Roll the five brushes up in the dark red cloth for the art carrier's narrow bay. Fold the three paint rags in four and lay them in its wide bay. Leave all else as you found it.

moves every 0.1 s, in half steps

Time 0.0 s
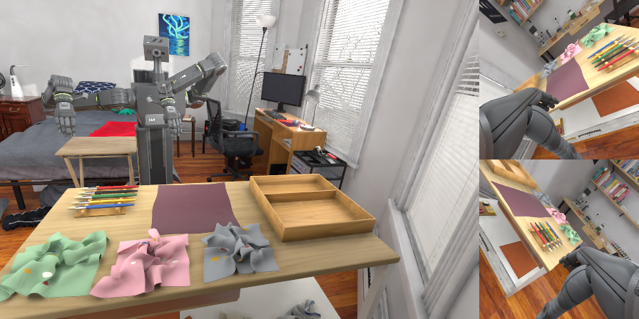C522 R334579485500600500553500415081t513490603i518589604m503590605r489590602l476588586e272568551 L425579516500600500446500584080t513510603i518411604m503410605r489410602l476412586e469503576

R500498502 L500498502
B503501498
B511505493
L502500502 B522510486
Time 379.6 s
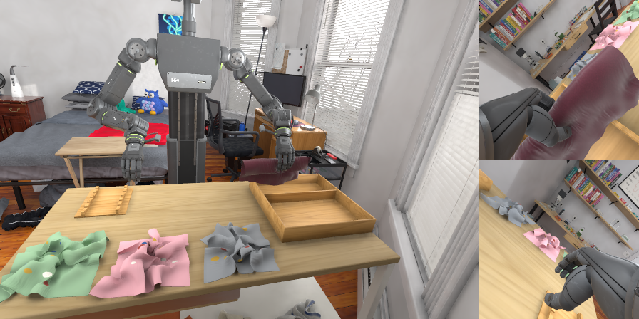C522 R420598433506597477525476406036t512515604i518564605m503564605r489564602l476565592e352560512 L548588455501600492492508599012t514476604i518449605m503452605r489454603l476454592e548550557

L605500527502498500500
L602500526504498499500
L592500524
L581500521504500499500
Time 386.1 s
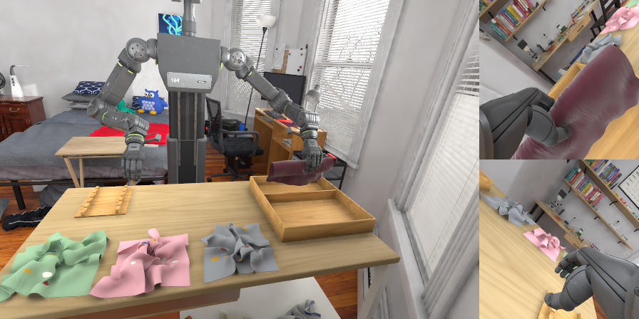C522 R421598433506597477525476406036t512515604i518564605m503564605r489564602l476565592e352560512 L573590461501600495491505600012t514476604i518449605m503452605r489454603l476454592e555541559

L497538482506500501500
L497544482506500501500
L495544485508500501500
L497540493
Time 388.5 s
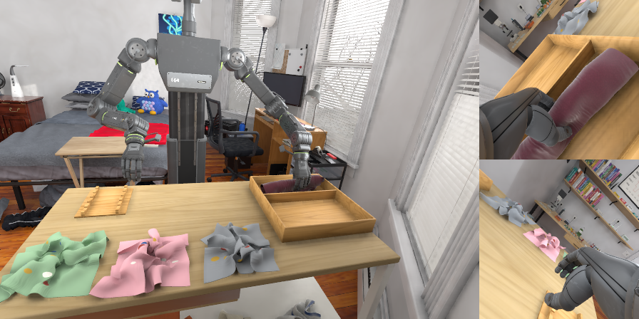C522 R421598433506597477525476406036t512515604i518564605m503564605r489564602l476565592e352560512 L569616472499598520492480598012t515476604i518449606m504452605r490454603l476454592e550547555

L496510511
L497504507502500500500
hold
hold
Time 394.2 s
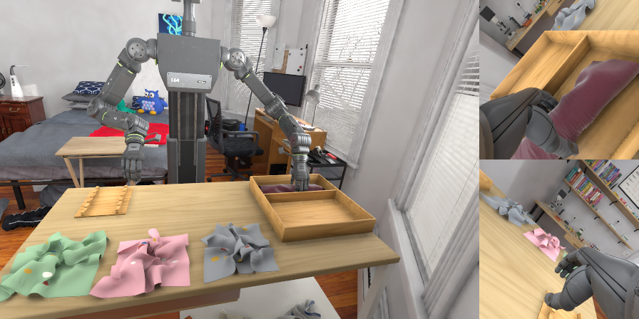C522 R421598433506597477525476406036t512515604i518564605m503564605r489564602l476565592e352560512 L569618473499598521492479597062t513498605i517423605m503424605r489423602l477422591e550548555

L498498500i501501501
hold
hold
Lm500500501
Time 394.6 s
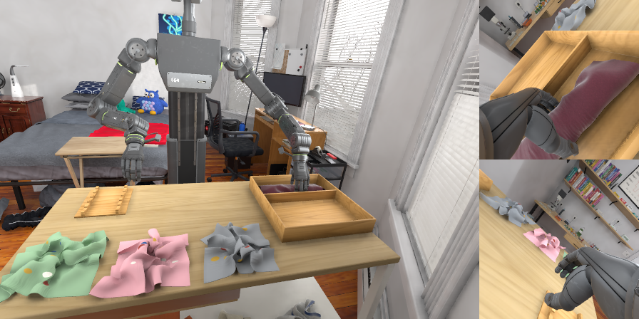C522 R421598433506597477525476406036t512515604i518564605m503564605r489564602l476565592e352560512 L569618473499598521492479597061t513498605i518423606m503424604r489423602l477422591e550548555

hold
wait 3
L498498500498500500500
L500496500
L500492500496500501500
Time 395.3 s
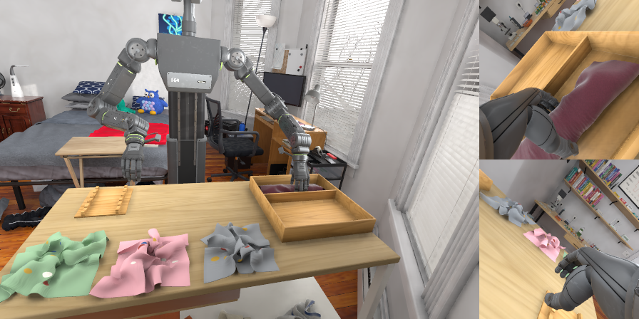C522 R421598433506597477525476406036t512515604i518564605m503564605r489564602l476565592e352560512 L569618473498598520492480598061t513498605i518423606m503424605r489423602l477422591e550548555

L500490500494500499500
L498486502492500499500
L498486502492500499500
L498482502492500499500
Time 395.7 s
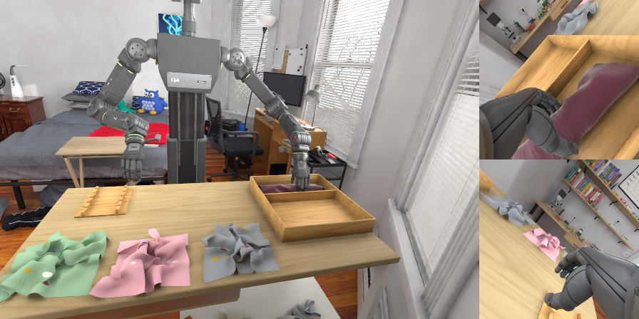C522 R421598433506597477525476406036t512515604i518564605m503564605r489564602l476565592e352560512 L569616473499599516492484598061t513498605i518423606m503424605r489423602l477422591e550547557

L496482503492500499500
L496480503490500500500
L496478501490500500500
L496474503490500500500
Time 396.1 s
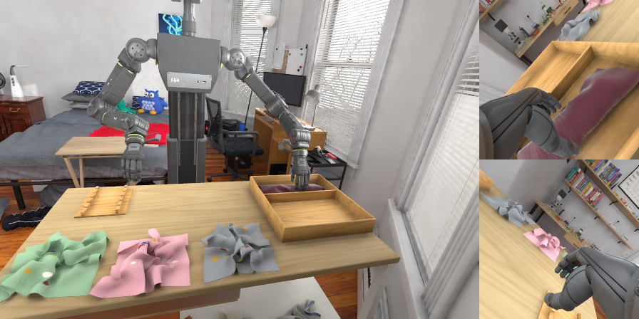C522 R421598433506597477525476406036t512515604i518564605m503564605r489564602l476565592e352560512 L568613473499599511492489599061t513498605i518423606m503424605r489423602l477422591e551546560

L496472503489500498500
L494470501489500498500
L492468501489500498500
L490464502490500500500
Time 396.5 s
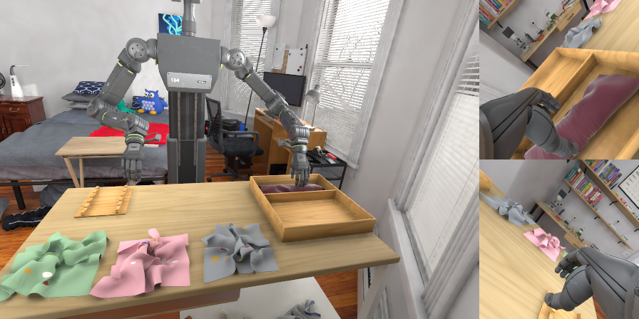C522 R421598433506597477525476406036t512515604i518564605m503564605r489564602l476565592e352560512 L568608473500600505491495600061t513498605i518423606m503424605r489423602l477422591e552545564

L490462502490500500500
L490468502492500499500
L492474501494500499500
hold
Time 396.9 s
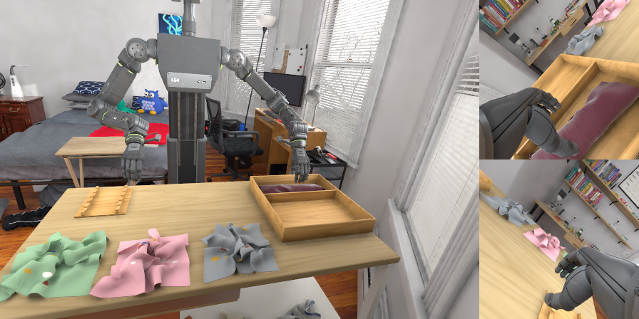C522 R421598433506597477525476406036t512515604i518564605m503564605r489564602l476565592e352560512 L567603473500600500491500600061t513498605i518423606m503424605r489423602l477422591e553543567

hold
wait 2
R506500499t500499500i500501500m500501500r500501500l500501500 L493496497t500496500i500504500m500505500r500506500l500505501
R513500495502498500500 L486496490498498500500t500491500i500510500m500511500r500511500l500511501
R528502489502496500500 L474494480t500490500i500510500m500511500r500511500l500506501
